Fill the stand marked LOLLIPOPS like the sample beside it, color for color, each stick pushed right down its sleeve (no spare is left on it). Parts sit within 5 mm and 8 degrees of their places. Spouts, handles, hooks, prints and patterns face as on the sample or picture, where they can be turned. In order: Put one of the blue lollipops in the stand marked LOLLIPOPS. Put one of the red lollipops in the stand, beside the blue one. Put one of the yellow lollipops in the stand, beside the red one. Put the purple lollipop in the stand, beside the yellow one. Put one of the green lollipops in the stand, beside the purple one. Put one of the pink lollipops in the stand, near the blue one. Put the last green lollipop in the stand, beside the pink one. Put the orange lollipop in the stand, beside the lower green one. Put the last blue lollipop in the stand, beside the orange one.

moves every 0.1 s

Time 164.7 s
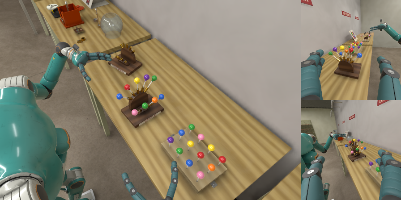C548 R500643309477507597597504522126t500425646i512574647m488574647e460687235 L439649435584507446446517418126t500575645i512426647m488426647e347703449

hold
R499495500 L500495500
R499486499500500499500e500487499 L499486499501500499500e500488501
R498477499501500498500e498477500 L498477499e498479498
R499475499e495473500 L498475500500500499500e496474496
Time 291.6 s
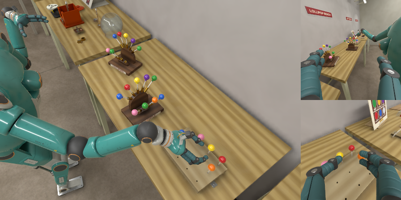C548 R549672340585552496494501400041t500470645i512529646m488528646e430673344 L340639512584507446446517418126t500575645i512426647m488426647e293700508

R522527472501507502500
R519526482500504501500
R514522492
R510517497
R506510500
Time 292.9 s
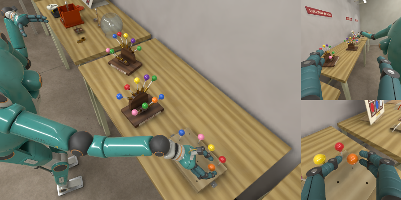C548 R558685333584553492489501401041t500470645i512529646m488528646e435665345 L340639512584507446446517418126t500575645i512426647m488426647e293700508

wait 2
Rt500505500i500495500m500495500
R499501499
hold
Rt500504500i500495500m500495500
Rt500504500i500496500m500495500
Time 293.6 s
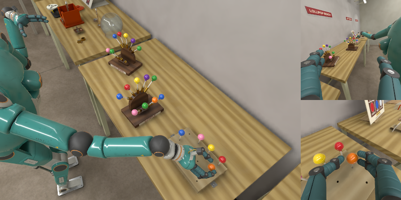C548 R557685333584553492489501401029t500476645i512523646m488523646e435665345 L340639512584507446446517418126t500575645i512426647m488426647e293700508

Rt500504500i500496500
Rt500504500i500495500m500495500
R500499500t500504500m500495500
R500491500t500502500i500495500
R499481501t500504499i500497499m500497499
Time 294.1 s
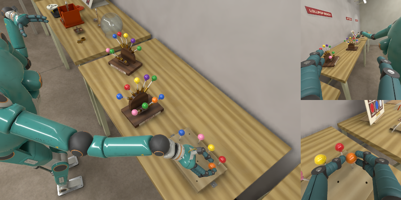C548 R557682333584553492489501401022t500479646i512518647m488518647e435665345 L340639512584507446446517418126t500575645i512426647m488426647e293700508

R498471503t500514495i500490497m500491497
R495466507501498499500t500523489i500484493m500484493
R489464518502494498500t500525488i500482492m500482492
R483466529502490497500i500480492m500480492
R479469537502488497500e493514500
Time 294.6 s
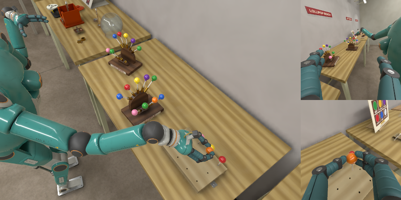C548 R552664343586550502500504400017t500482644i512517646m488517646e434666345 L340639512584507446446517418126t500575645i512426647m488426647e293700508

R478473541502487496500e493514501
R477476543502487496500e493514504
R477479545502486496500e494513506
R477480545503486496500e495511507
R477481545503486496500
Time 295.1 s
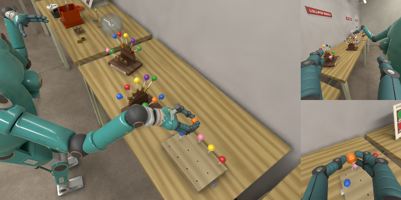C548 R539652367587543525524508403017t500482644i512517646m488517646e431673347 L340639512584507446446517418126t500575645i512426647m488426647e293700508

R476481545503486495500
R476482546502485495500
R477484546502486496500
R477484546503486496500
R476486546503486496500
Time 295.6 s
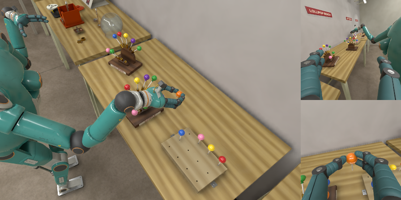C548 R525643392580535549549509413017t500482644i512517646m488517646e429677353 L340639512584507446446517418126t500575645i512426647m488426647e293700508

R474487546503485496500
R474488546503486495500
R473490545502486495500
R473492545502486496500
R472493545503486496500
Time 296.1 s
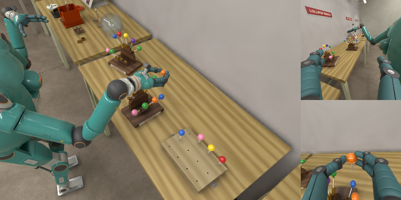C548 R510637417567526569570508429017t500482644i512517646m488517646e427680361 L340639512584507446446517418126t500575645i512426647m488426647e293700508

R471496546503486496500
R469498545502487496500
R468501544502487496500
R468503544503487496500
R467506543503487496500
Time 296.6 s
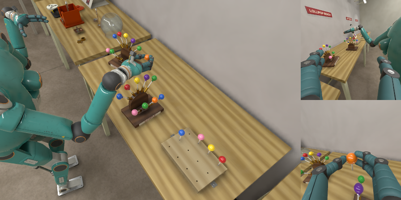C548 R492636441550517585585505448017t500482644i512517646m488517646e422684370 L340639512584507446446517418126t500575645i512426647m488426647e293700508

R466509541502488496500
R466512540502489496500
R465514539502489497500
R464518538502489497500
R464519537502490497500
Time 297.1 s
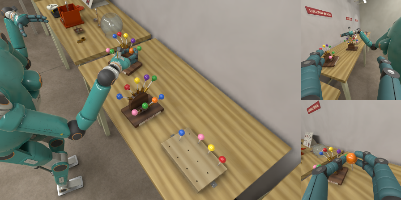C548 R472644462533511594594501467017t500482644i512517646m488517646e413691377 L340639512584507446446517418126t500575645i512426647m488426647e293700508

R465521537501491497500
R466521537501490497500
R467524537502490497500
R469526537502491497500
R474528536501492498500
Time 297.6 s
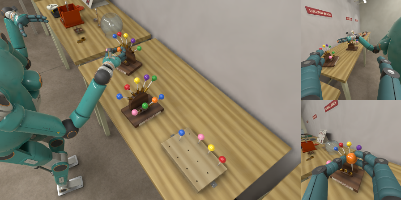C548 R454656481517507598598496483017t500482644i512517646m488517646e403697382 L340639512584507446446517418126t500575645i512426647m488426647e293700508

R479529533501494498500
R489525523500496499500
R497518513
R501510506
R501506503
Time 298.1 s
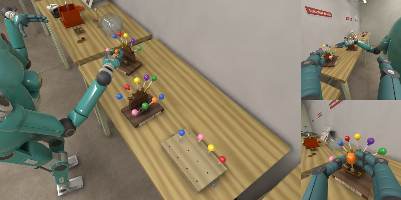C548 R450666490512506599599495488017t500482644i512517646m488517646e398699385 L340639512584507446446517418126t500575645i512426647m488426647e293700508

hold
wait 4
R500499499
hold
hold
hold
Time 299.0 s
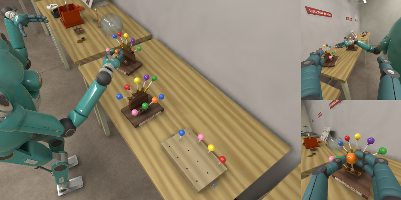C548 R450666490512506599599495488017t500482644i512517646m488517646e398699385 L340639512584507446446517418126t500575645i512426647m488426647e293700508

R500501500502500500500
R500502500503500500500
R501503500503500500500
R501503501503500499500
R500502501503500499500
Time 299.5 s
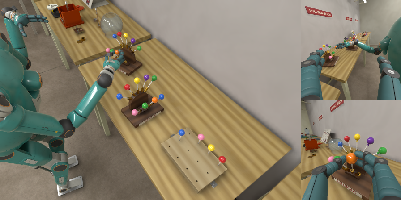C548 R450667491512501599599495488017t500482644i512517646m488517646e397700384 L340639512584507446446517418126t500575645i512426647m488426647e293700508

R500502501503500500500
R500504502503500500500
R501507503
R501509505
R501511506
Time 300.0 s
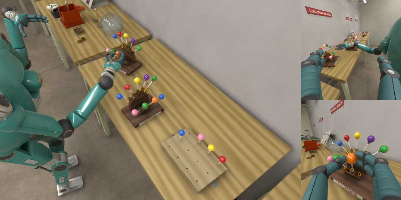C548 R450670492512498599599496488017t500482644i512517646m488517646e396700384 L340639512584507446446517418126t500575645i512426647m488426647e293700508

R501512507
R502513507
R502513508
R502511507
R501506504
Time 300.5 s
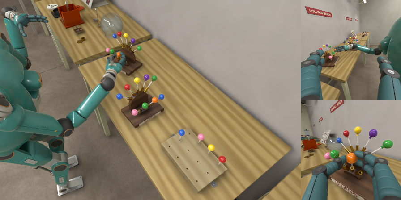C548 R451675495512497599599496488017t500482644i512517646m488516646e395700386 L340639511584507446446517418126t500575645i512426647m488426647e293700508

hold
R501505502
hold
Rt500517493i500485494m500485494
Rt500506498i500495498m500495498
R501504502t500499500i500501500m500501500
R501503501t500498500i500502500m500502500
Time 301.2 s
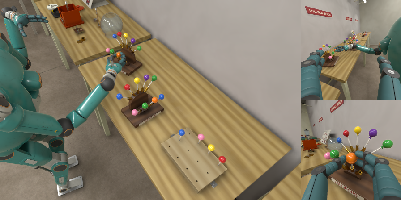C548 R451675495512498599599496488020t500481645i512518646m488518646e395700386 L340639511584507446446517418126t500575645i512426647m488426647e293700508

R501502501t500497500i500503500m500503500
R500501501t500496500i500504500m500504500
R499499499t500490500i500510500m500510500
R498495492t500490500i500510500
R499492483t500494500i500506500
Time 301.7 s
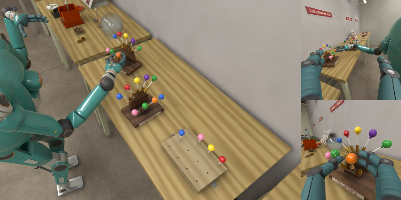C548 R450674493512498599599496488040t500470645i512528646m488527646e395701385 L340639512584507446446517418126t500575645i512426647m488426647e293700508

R502485474499502501500
R506478469498504502500
R511471465496506503500
R515467462495508503500
R518464462495510504500e512494497
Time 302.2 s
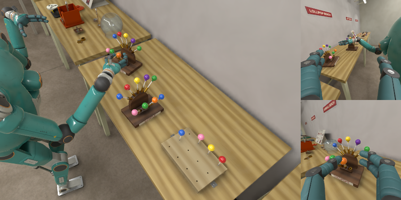C548 R456660475523505597597499477042t500470645i512529646m488528646e398702378 L340639512584507446446517418126t500575645i512426647m488426647e293700508

R519465463495510504500
R520465463495510504500
R522467462494511505500
R523471460494511505500
R524477458494511504500
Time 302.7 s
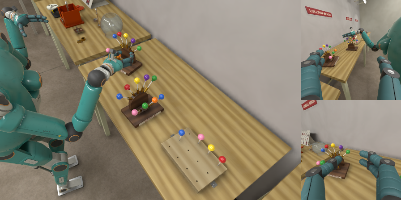C548 R469644454540518590591503458042t500470645i512529646m488528646e409695376 L340639512584507446446517418126t500575645i512426647m488426647e293700507

R525485455495510504500
R526490454495510504500
R527496454495509504500
R527500454495509504500
R527505453495509504500
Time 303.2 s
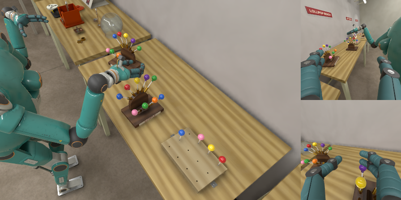C548 R484641429554530579582505443042t500470645i512529646m488528646e419688366 L340639512584507446446517418126t500575645i512426647m488426647e293700507

R526507454495509503500
R526511454495508503500
R526514454496508503500
R526516455496508503500
R526517456496507503500
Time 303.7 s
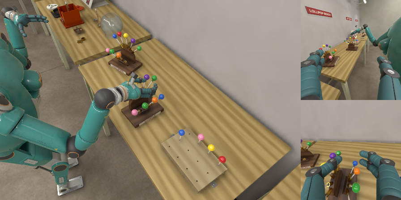C548 R498648405562539568572504431042t500470645i512529646m488528646e421686353 L340639512584507446446517418126t500575645i512426647m488426647e293700508

R526518457496507503500
R526520457496507503500
R526521458496507503500
R527522459496507503500
R528524461496507503500
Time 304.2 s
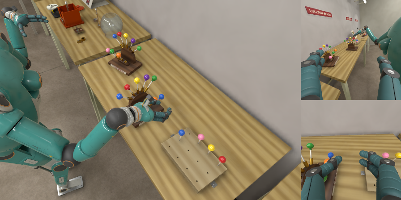C548 R513660382567547557563502423042t500470645i512529646m488528646e421685343 L340639512584507446446517418126t500575645i512426647m488426647e293700508

R529527463496507503500
R530532467497507502500
R530535473497506501500
R526536486498504501500
R521532498499502501500
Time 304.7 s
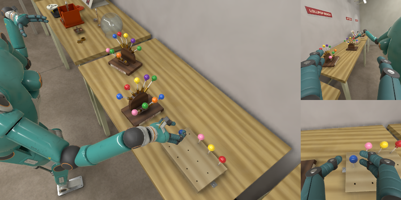C548 R528677369571552548556501417042t500470645i512529646m488528646e422683340 L340639512584507446446517418126t500575645i512426647m488426647e293700508

R514526504
R509518505
R505510504
R503505502
hold
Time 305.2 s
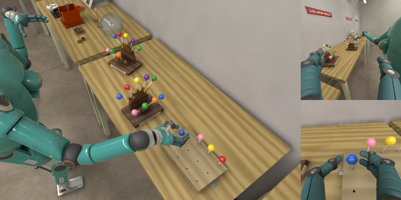C548 R532685371571552548556501417042t500470645i512529646m488528646e422683342 L340639512584507446446517418126t500575645i512426647m488426647e293700508

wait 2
R500501500t500504500i500496500m500496500
R500503499
Ri500496500m500496500
Rt500504500i500496500m500496500
Rt500503501i500496501m500496501
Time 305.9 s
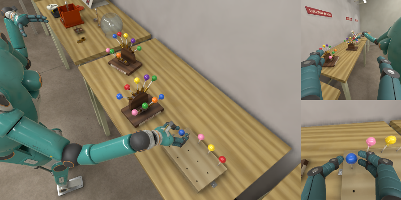C548 R532685371571552548556501417033t500474645i512525646m488524646e422683342 L340639512584507446446517418126t500575645i512426647m488426647e293700508

Rt500503501i500496501m500496501
Rt500504500i500495500m500496500
R500498500t500505500i500494500m500494500
R499490500t500505500i500494500m500494500
R499480500t500505500i500494500m500495500
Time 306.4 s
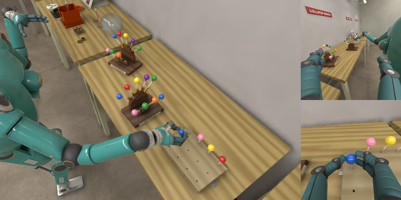C548 R532684371571552548556501417022t500479646i512518647m488518647e422683342 L340639512584507446446517418126t500575645i512426647m488426647e293700508

R499470501t500504498i500496498m500496498
R498463502t500514494i500490495m500489495
R493456509503501502500t500523489i500483492m500483492
R488452517505502503500t500525488i500481492m500481492e512487511
R483454525507502504500
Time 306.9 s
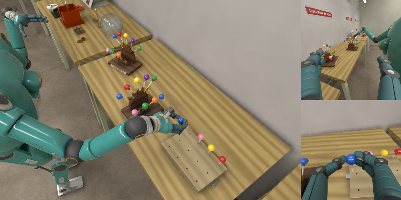C548 R529663374570552548554505416017t500482644i512516646m488516646e428676344 L340639512584507446446517418126t500575645i512426647m488426647e293700508

R480458531509502505500
R477463534510503506500
R475466537511503507500
R475469539511503507500
R474471541511503507500
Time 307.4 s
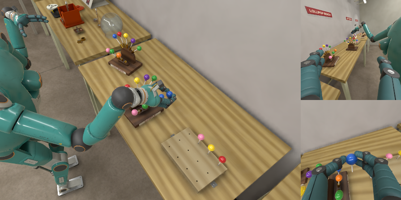C548 R517643393567551554548526416017t500482644i512516646m488516646e432672355 L340639512584507446446517418126t500575645i512426647m488426647e293700507

R473474542511504507500
R473476542512504507500
R473480543512503506500
R472484545512503506500
R472490547511503507500
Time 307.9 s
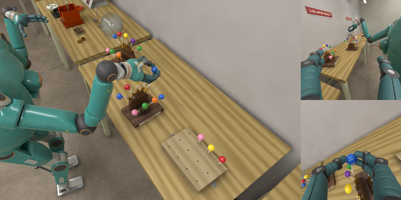C548 R501631416565547559537548421017t500482644i512516646m488516646e432671373 L340639512584507446446517418126t500575645i512426647m488426647e293700508

R471495548511503507500
R472504547510503506500
R472512547509503505500
R475521544507502504500e474521523
R476528543506502504500e471524519
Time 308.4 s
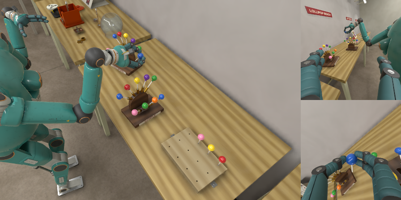C548 R486634441564543564527565429017t500482644i512516646m488516646e421677390 L340639512584507446446517418126t500575645i512426647m488426647e293700508

R478532541505502504500e468525516
R479533541505501503500
R480534540504501502500
R482537540503501502500
R483537540e469517508
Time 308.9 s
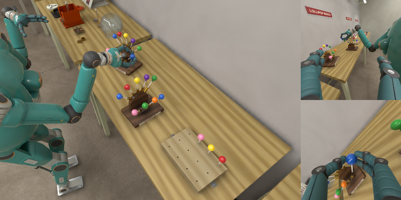C548 R474652462564541565521572434017t500482644i512516646m488516646e403689398 L340639512584507446446517418126t500575645i512426647m488426647e293700507

R483537539501500501500e472514506
R485537537e474512505
R487535535501500500500e476509505
R490526526e483506504
R493517516e490503503
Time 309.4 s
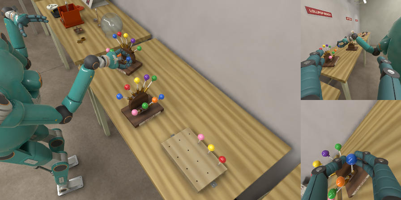C548 R466669481564541566521573435017t500482644i512516646m488516646e391694401 L340639512584507446446517418126t500575645i512426647m488426647e293700508

R497510508e495501501
R499504504e498500500
hold
hold
hold
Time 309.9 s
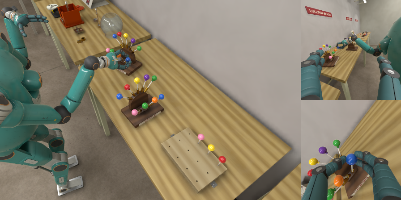C548 R465672483564541566521573435017t500482644i512516646m488516646e389694401 L340639512584507446446517418126t500575645i512426647m488426647e293700507

R500501500500501500500
R500501501500502499500
R499502502500502498500
R499502502
R499502502500501499500
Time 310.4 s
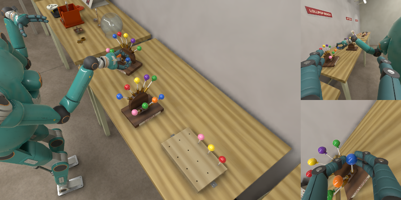C548 R465673484566539564520573434017t500482644i512516646m488516646e388695401 L340639512584507446446517418126t500575645i512426647m488426647e293700507

R500502502501502498500
R500502502
R499502502500502499500
R499501502500502498500
R499502502
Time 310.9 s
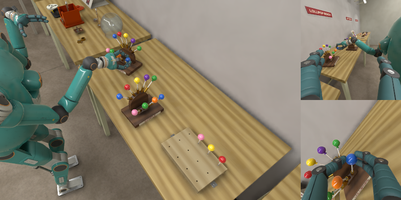C548 R465674485569537562521573434017t500482644i512516646m488516646e385695402 L340639512584507446446517418126t500575645i512426647m488426647e293700507

R499503503500501499500
R499505505500502499500
R497508507t500522490m500481492
R496509508
R497510509
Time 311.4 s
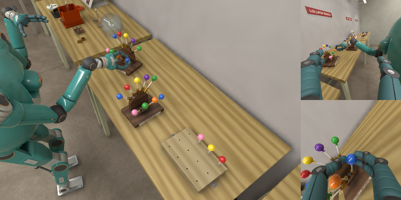C548 R464677488571535561520573434017t500482644i512516646m488516646e383696403 L340639512584507446446517418126t500575645i512426647m488426647e293700507

R497512511
R496511511
R496510509
R497508506500499500500
hold
